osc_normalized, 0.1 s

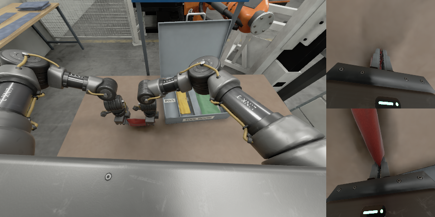R 419 84 846, 0 1 -100, 100 0 0, 5. L 416 248 845, 0 -1 -100, 100 1 0, 7. Base. Head 2 58. Camera 119 3 1495, 53 2 -85, 4 -100 0

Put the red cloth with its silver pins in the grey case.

[0.002, 0.002, 0.026, 0.000, 0.000, 0.000, 0.96, 0.001, 0.000, 0.030, 0.000, 0.000, 0.000, 0.91, 0.000, 0.000, 0.000, 0.000, 0.000]
